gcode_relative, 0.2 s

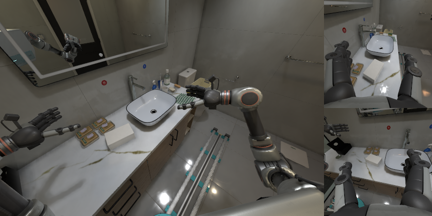R 517 -194 490, 52 80 -29, 83 -55 -4, 126, tips 0 -75 145, 23 74 147, 0 74 147, -23 74 147. L 512 348 444, 77 -60 -20, -62 -78 -3, 126, tips 0 76 145, 23 -74 147, 0 -74 147, -23 -74 147. Base. Head -10 42. Camera 131 -13 798, 73 -13 -67, -17 -99 0

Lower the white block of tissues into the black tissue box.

G4 P0
